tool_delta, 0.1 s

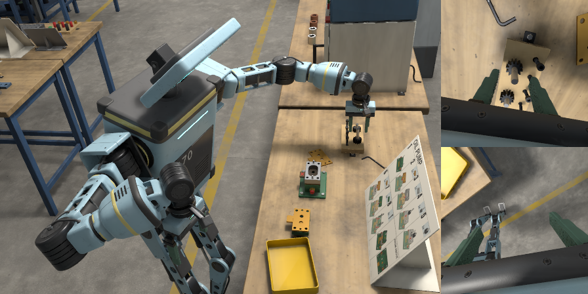R -179 875 795, 0 100 0, -53 0 -85, 110. L 441 1104 1550, -1 100 0, -98 -1 21, 50. Base. Camera 1196, -7 59 81, 99 11 0

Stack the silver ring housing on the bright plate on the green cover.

R500500500 L515511475500500500523 B500500500
